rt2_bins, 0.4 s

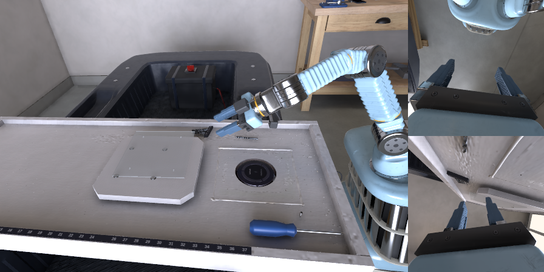R 269 -821 856, -7 -84 -54, 90 18 -39, 44. L 311 -32 961, 0 0 -100, 0 100 0, 94. Camera 925 -758 1298, -80 -14 -59, -13 99 -7

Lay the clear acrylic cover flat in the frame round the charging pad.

0 156 92 143 104 201 183 80 128 128 128 128 128 128 0
